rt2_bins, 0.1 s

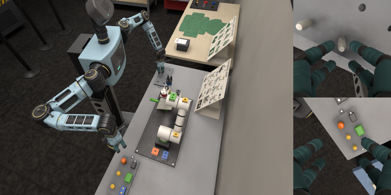R 220 -459 1075, 0 0 -100, 76 -64 0, 58, tips 18 -37 131, 19 37 131, -19 37 131, -19 -37 131. L 309 403 784, 0 0 -100, 35 -94 -1, 21, tips 19 19 131, 19 -19 131, -19 -18 131, -19 19 131. Base. Camera 486 -736 1896, -17 58 -80, 98 21 -6

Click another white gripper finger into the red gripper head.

0 128 128 128 128 128 128 122 128 128 128 128 128 128 128 128 128 128 128 128 128 128 128 128 128 128 206 128 128 128 128 128 128 128 128 128 128 128 128 128 128 128
